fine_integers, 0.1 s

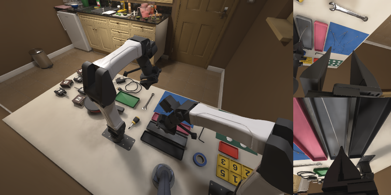R 194 56 52, -7 37 -93, -98 -19 0, 0. L 349 254 196, 16 -35 -92, 98 18 10, 50. Camera -90 36 641, 59 30 -75, 46 -89 0
19416,5626,5175,-22134,18256,4331,0,34887,25388,19592,17992,21100,-2409,5000

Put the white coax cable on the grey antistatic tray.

19349,5566,3646,-22327,18069,4370,0,34888,25389,19593,17997,21091,-2418,5000
